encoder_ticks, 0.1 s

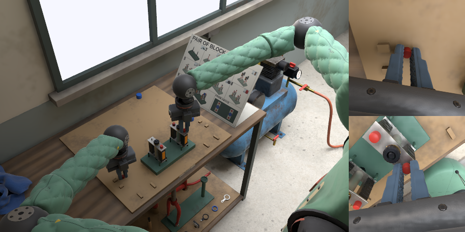R joints 91 46 -103 114 85 -78 100, 699 -168 141, 0 0 -100, -53 -85 0, 12. L joints 86 33 -108 96 -97 70 -134, 784 95 27, 0 0 -100, -32 -95 0, 11. Torso joints 634. Camera 86 550 1050, 51 -55 -66, -74 -67 -1
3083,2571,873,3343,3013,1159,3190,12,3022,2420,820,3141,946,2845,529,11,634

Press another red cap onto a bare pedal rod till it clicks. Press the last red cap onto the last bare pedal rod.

3082,2571,873,3342,3011,1160,3190,0,3022,2420,820,3141,946,2845,529,0,634
